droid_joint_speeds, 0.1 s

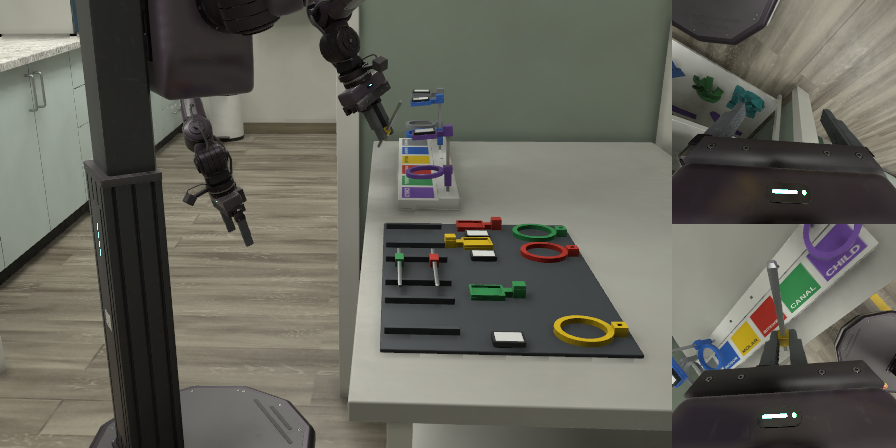R joints 107 12 -114 116 -82 -14 84, 437 -69 937, 40 -21 -89, -88 -36 -32, 13. L joints 42 65 -126 111 12 -44 96, 220 270 637, 30 0 -96, 0 100 0, 110. Torso joints 734. Base. Camera -431 -1476 1305, 44 83 -33, 88 -47 -1

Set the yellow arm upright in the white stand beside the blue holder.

[0.30, -0.81, -0.56, -0.65, 0.33, 0.28, -0.47, 1.00, -0.01, -0.02, 0.00, -0.03, 0.00, 0.01, 0.01, 0.00, 0.006, 0.000, 0.000, 0.00]
